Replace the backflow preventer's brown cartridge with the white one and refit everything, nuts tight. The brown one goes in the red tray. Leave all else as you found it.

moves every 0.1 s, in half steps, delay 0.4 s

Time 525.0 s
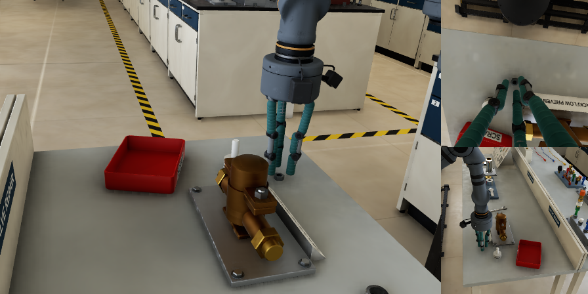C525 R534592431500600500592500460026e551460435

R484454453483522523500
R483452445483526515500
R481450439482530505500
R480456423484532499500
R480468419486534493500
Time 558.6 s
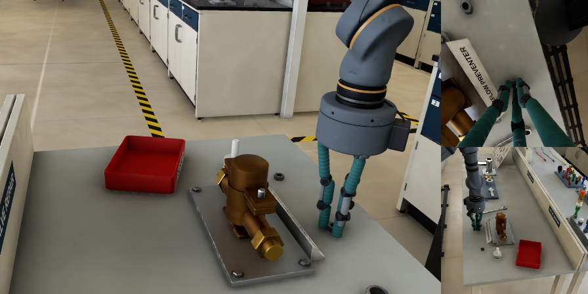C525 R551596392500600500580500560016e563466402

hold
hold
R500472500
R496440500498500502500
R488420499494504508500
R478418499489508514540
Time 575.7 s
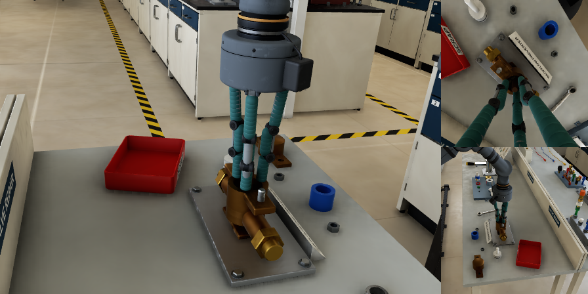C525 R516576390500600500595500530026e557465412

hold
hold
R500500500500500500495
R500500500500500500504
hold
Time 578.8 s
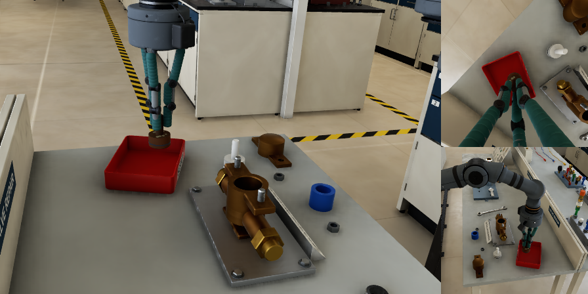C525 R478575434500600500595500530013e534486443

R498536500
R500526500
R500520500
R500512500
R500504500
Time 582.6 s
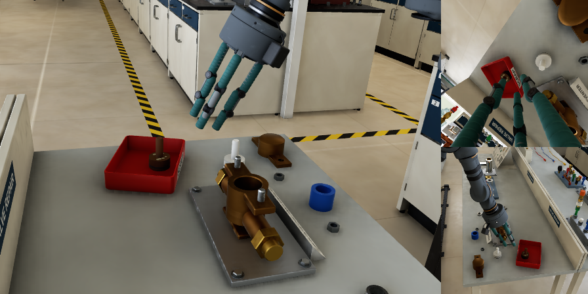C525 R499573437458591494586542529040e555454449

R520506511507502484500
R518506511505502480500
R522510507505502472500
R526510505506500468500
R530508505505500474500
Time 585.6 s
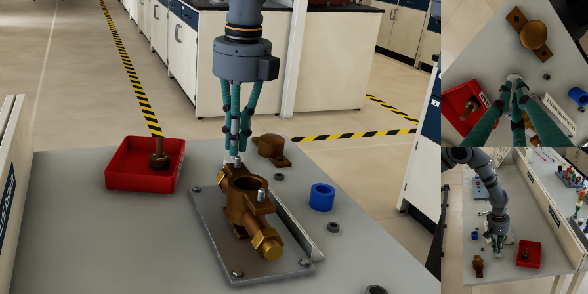C525 R513587439500600500595500530013e547465441

hold
R500470498
R500438492
R503422472
R505422446
R504428426
R506438416
R506448410500500500500
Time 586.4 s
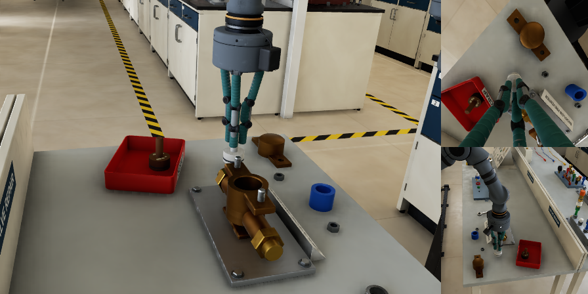C525 R513583438500600500595500530013e550461441

R506458408
R507474402
R507488396
R505502398
R504512406e505528440
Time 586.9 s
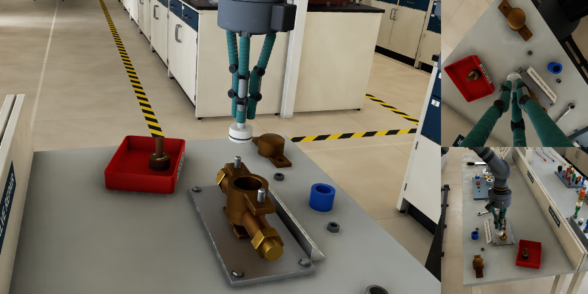C525 R514563419500600500595500530013e560453431

R503530442
R501540478
R498528500
hold
hold
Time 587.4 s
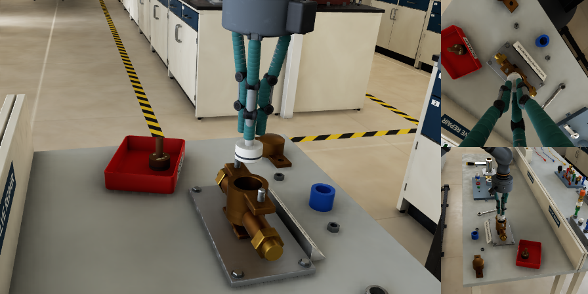C525 R516560393500600500595500530013e563458415

hold
R502512498
R500524500
R500534500
R500538500
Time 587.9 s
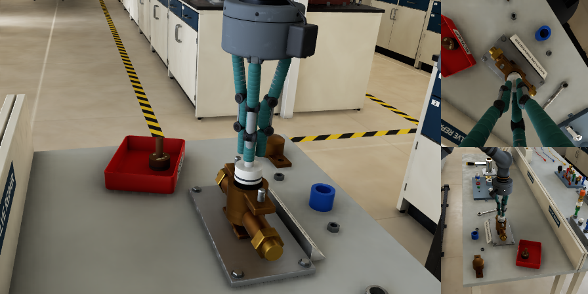C525 R516566390500600500595500530013e561461413

R500536500
R502530500
R500516500
R500506500
hold
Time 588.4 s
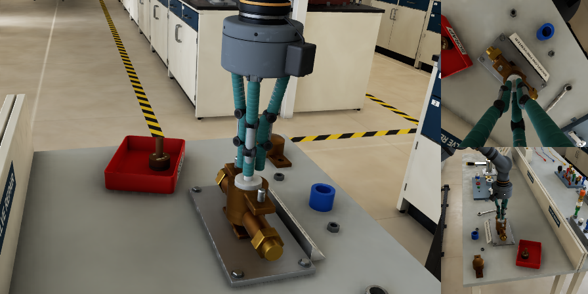C525 R517572390500600500595500530013e559464411

hold
R500502500
R500500500500500500513
hold
hold
hold
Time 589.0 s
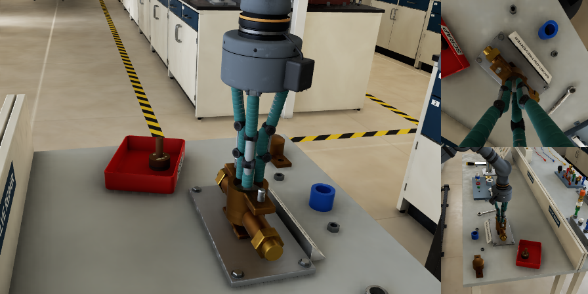C525 R517576390500600500595500530013e558466411

hold
hold
R504470502
R512440507498500504534
R527442517493500516500
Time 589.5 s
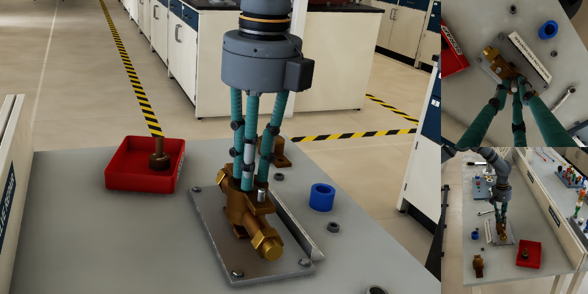C525 R517576390500600500595500530026e558465411

R541462524489500525500
R547478526486500531500
R551488526487500529500
R564508535491500522500
R574530546498500510500
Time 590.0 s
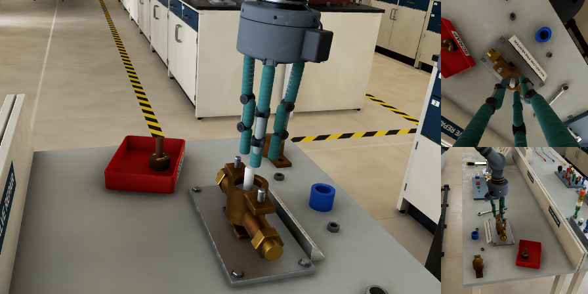C525 R519567391495600497595506530033e565457414

R572550545504500492500
R560562539511500478500
R547562526514500469500
R539554520514498467500
R533544522511500473500e465538484
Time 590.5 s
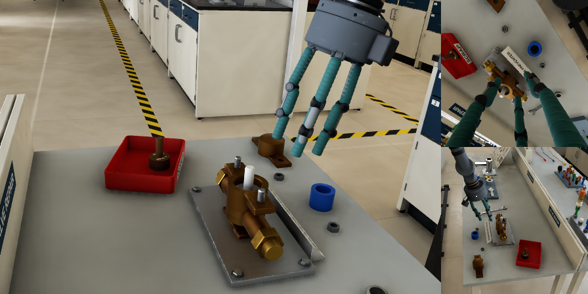C525 R537568402472595488591530528060e581444421

R527538519509500480500
R520522509504500490500
hold
hold
hold
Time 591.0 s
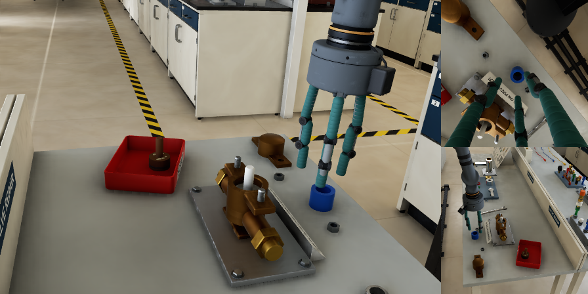C525 R548582409497600498595503530060e570452417

R500520500500500500494
R500540500
R498542500
R498530498
R500514500
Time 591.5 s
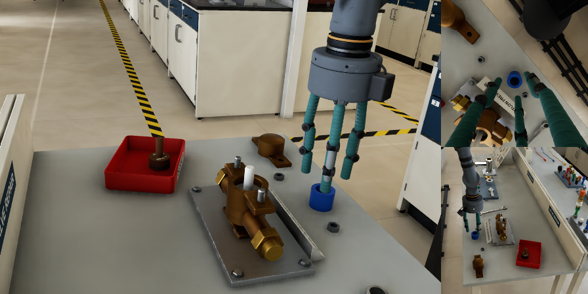C525 R549584409500600500595501530060e568455416

hold
hold
R500500500500500500481
hold
hold
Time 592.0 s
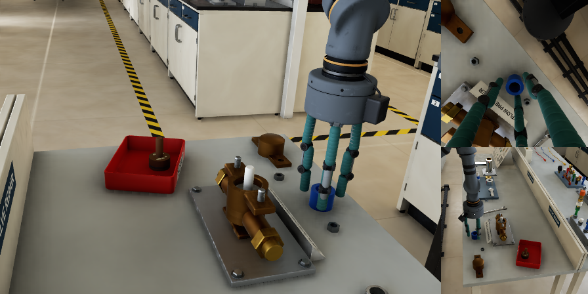C525 R549593409500600500595500530054e563461415

hold
hold
hold
R500500500500500500494
hold
hold
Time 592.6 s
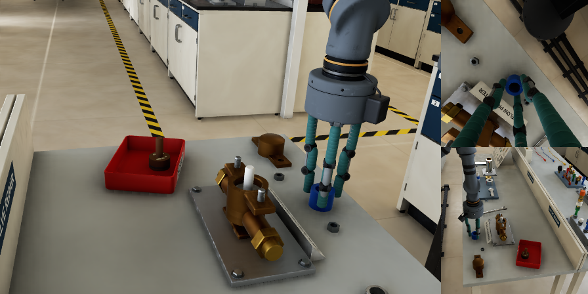C525 R549592409500600500595500530039e563461415

hold
hold
R498468498
R492438496
R475422487
R455420476
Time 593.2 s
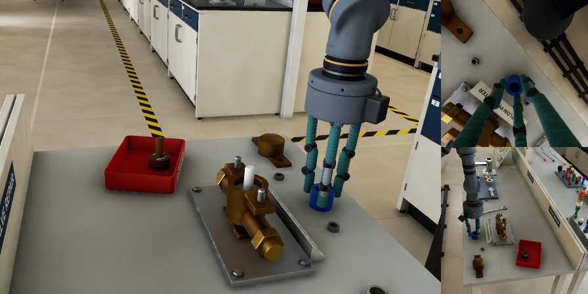C525 R549592409500600500595500530039e563461415

R441422467
R434428463
R428438459500500500500
R422448454
R416466450
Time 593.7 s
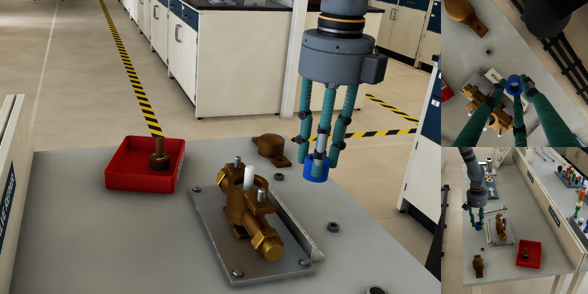C525 R544577406500600500595501530038e571452417

R416484452
R438508465
R465524480
R486518491
R496506498500500502500
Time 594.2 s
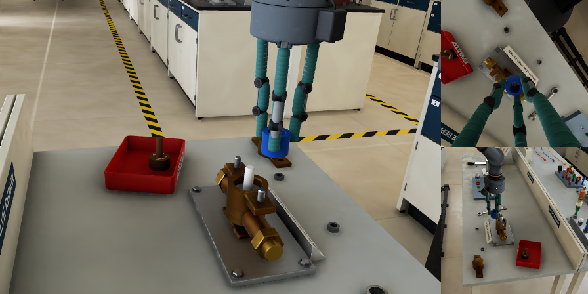C525 R525562395500600500595500530038e568453416

hold
hold
R500510500
R502522500
R500528500
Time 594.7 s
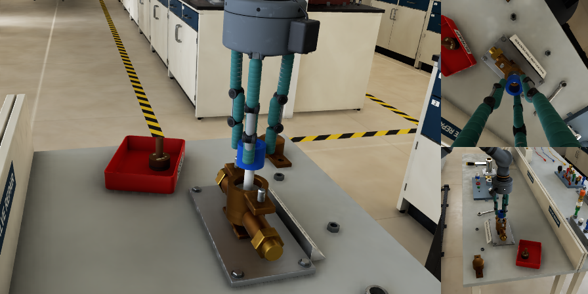C525 R517564390500600500595500530038e562460413

R500526500
R500526500
R500526500
R502526500
R500526500
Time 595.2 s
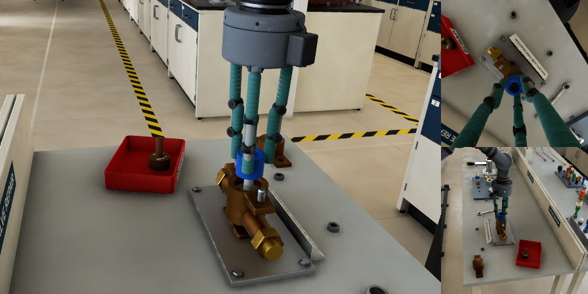C525 R517568390500600500595500530038e561462412

R500516500
R500506500
hold
hold
R500504500
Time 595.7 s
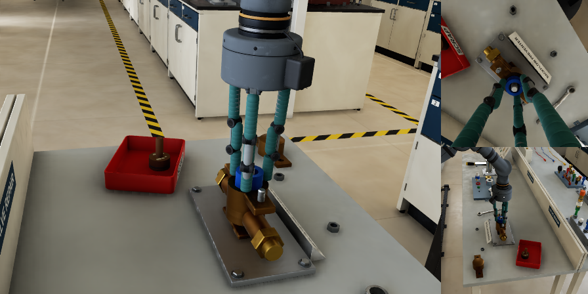C525 R517575390500600500595500530038e558465411

R500502500500500500514
R500500500
hold
hold
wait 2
R502472504
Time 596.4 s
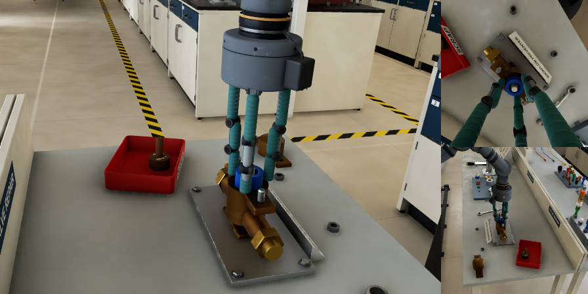C525 R517575390500600500595500530048e558465411

R503446514500500502522
R510446543495500512500
R515464569491500520500
R516476579491500528500
R514484577493500530500e560450547
R518494581497500526500
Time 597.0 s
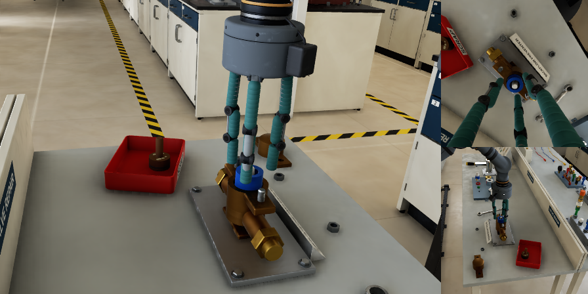C525 R517571390499600500595501530053e561461413

R522502591501502520500
R521516597505502512500
R521530597508502504500
R522538593510500496500
R524540591509500488500
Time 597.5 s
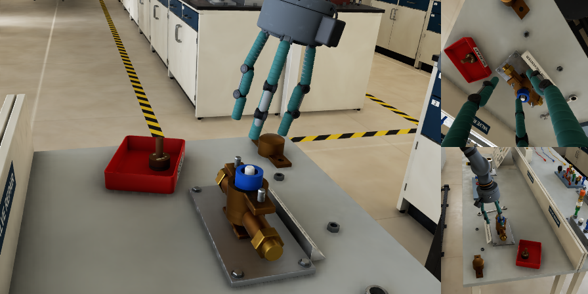C525 R521563411475597492592526529074e575446426

R524542587507500478500
R522544583505502470500
R520544577504502468500e446532551
R521540569500500468500e447536554
R517530557499500478500
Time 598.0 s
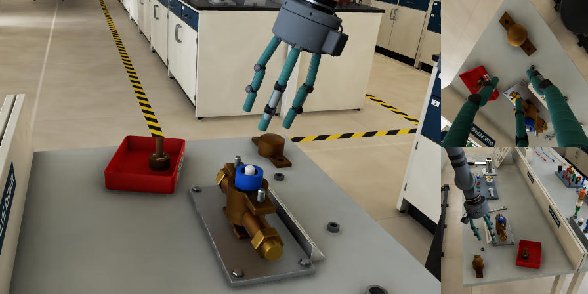C525 R526571436472596499591527530074e570446439

R512522545499500488500
R507512524
hold
hold
hold
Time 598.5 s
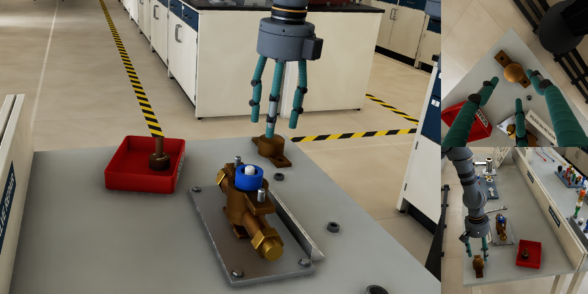C525 R532582456498600500595502530074e557454454

R498516500500500500494
R498532498
R498538498
R500534498
R500528500
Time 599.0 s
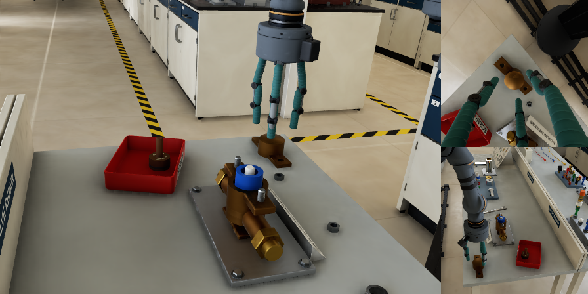C525 R533583459500600500595500530074e555455456

R500520500
R498510500
R500504500
hold
R500500500500500500479
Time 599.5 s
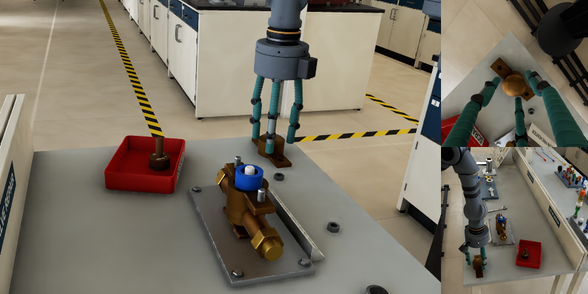C525 R532592459500600500595500530068e549461457

R500500500
hold
hold
hold
hold
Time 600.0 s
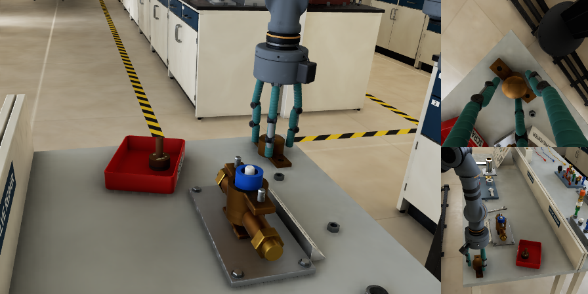C525 R532593459500600500595500530067e548463457

hold
hold
hold
hold
R498468492500500500490
